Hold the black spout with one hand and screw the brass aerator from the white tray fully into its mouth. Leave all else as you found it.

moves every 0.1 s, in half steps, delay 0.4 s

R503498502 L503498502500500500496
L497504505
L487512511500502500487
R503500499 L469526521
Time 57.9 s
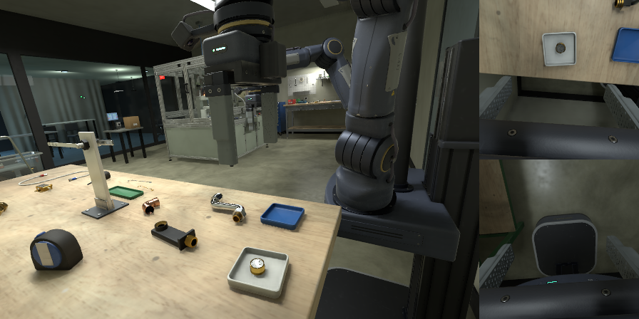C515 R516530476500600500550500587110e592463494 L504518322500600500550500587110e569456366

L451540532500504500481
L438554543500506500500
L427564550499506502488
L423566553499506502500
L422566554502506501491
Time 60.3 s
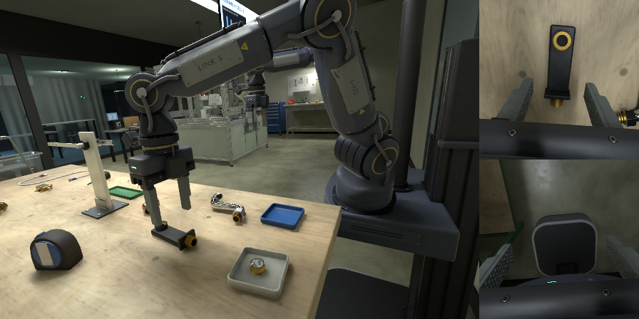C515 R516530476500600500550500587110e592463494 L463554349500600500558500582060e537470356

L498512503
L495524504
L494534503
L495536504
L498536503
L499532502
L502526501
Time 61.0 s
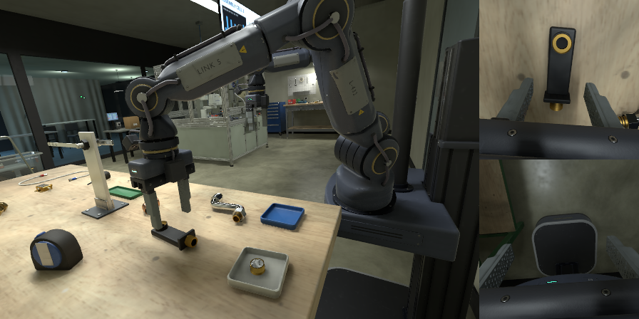C515 R516530476500600500550500587110e592463494 L462558350500600500558500581060e535471356

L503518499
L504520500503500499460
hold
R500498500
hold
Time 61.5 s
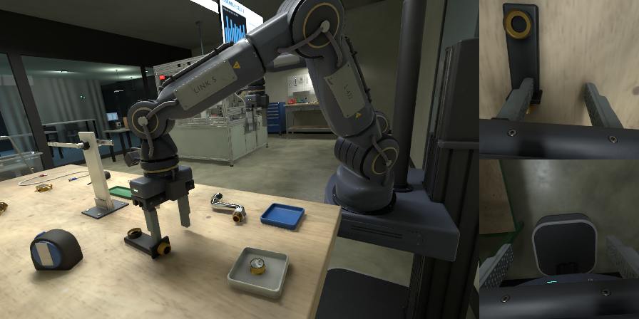C515 R516530476500600500550500587110e592463494 L461565350499600499558501582060e532473355

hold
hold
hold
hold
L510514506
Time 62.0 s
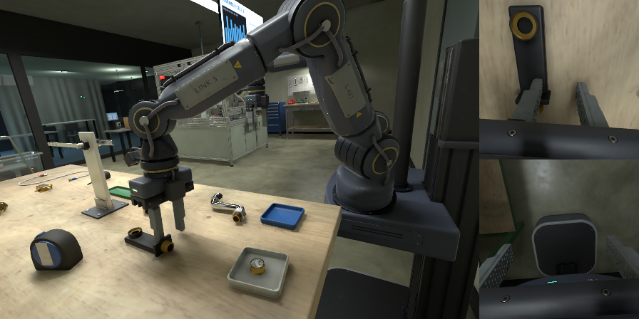C515 R516530476500600500550500587110e592463494 L460565349497600498558503582032e532473355

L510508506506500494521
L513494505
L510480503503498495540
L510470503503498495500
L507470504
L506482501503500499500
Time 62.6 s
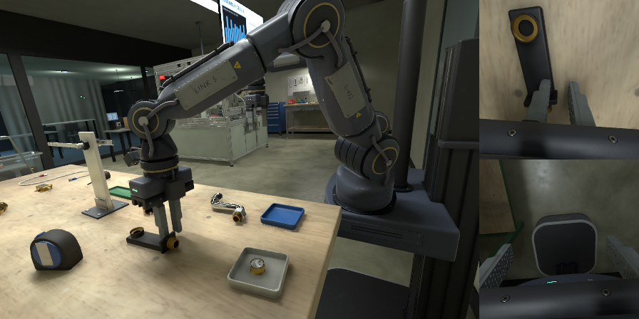C515 R516530476500600500550500587110e592463494 L460565350499600499558501582020e532473355

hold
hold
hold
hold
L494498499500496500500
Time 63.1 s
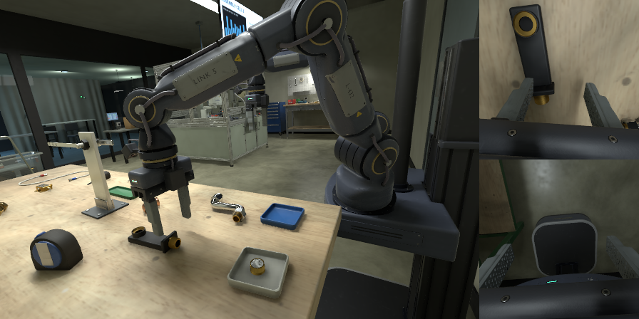C515 R516530476500600500550500587110e592463494 L462560351502600502557497582060e534472356

L484500495499490502500
L473504491499482502500
L465506489496478502500
L462512490496480502500
L470518492498484503500e472526493
L485524494499488502500
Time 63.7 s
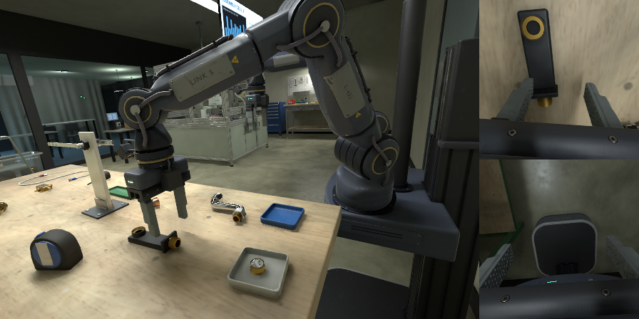C515 R516530476500600500550500587110e592463494 L459560350501600502551498586060e531474356

L495524497
L502520501
L502512501
L503504499
hold
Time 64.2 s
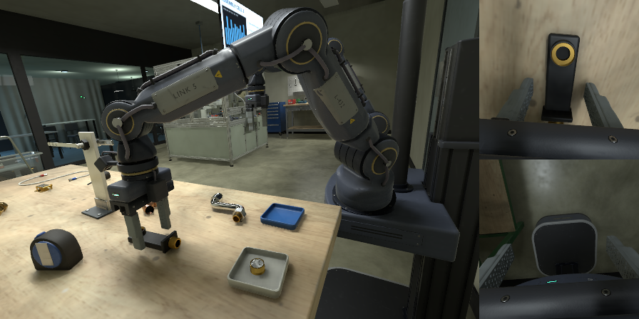C515 R516530476500600500550500587110e592463494 L452566348500600500540500592060e525479355

L502498501500500500460
L502498501
hold
hold
hold
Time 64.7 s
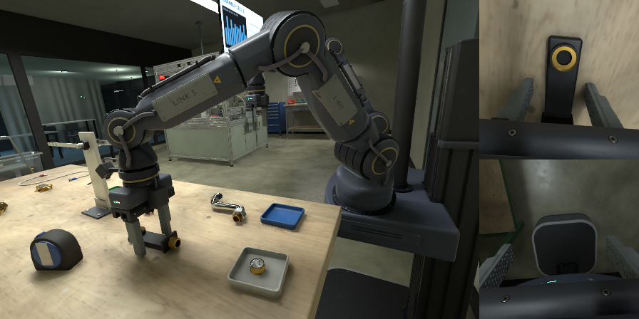C515 R516530476500600500550500587110e592463494 L452568348500600500540500592060e524479355

hold
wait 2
L503484502
L503468502500498500500
L507452504500486500500
L515446506499472502500
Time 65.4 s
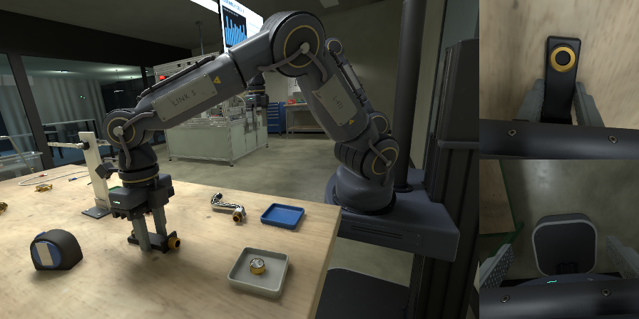C515 R516530476500600500550500587110e592463494 L452568348500600500540500592034e524480355

L525456512499452502500
L532470516500432500500
L537486519501418498500
L538494522500414500500
L536504521500418500500
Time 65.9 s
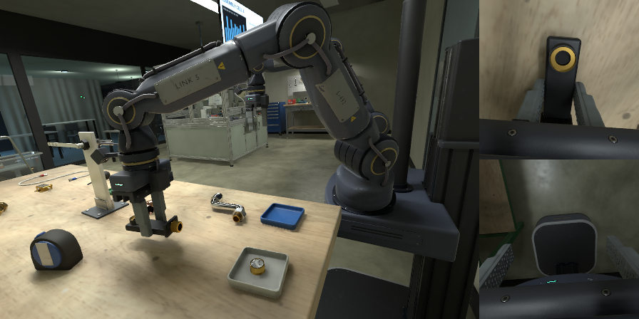C515 R516530476500600500550500587110e592463494 L454559348500600500526500596034e527476356

L532514516502432501500
L522528510502452501500
L513536505500472500500
L507538504
L505532503
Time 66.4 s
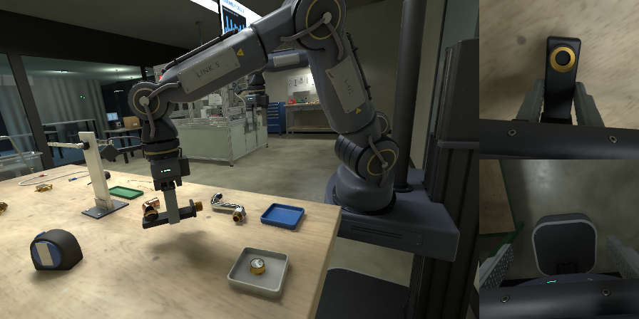C515 R516530476500600500550500587110e592463494 L463559354500600500451500587034e535469360

L503516499
L503508499
hold
hold
hold
